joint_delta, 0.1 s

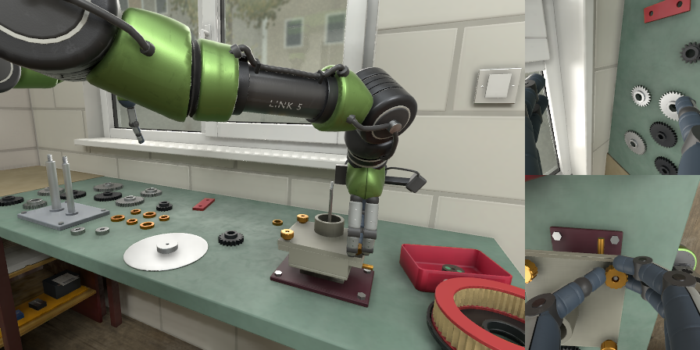R joints 44 -15 101 35 -63 118, 352 -403 105, 0 0 -100, -99 -15 0, 11, tips 0 -14 143, 12 9 145, -12 18 147. L joints 5 2 112 -1 -111 -6, 563 258 288, 69 2 -72, -72 1 -69, 126, tips 0 75 145, 12 -74 147, -12 -74 147. Torso joints 823. Base. Camera -120 -440 315, 89 41 -21, 42 -91 2

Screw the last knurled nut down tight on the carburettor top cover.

R495494504500504505499t500499500i500501500m500501500 L502500499501501498500 B500500500
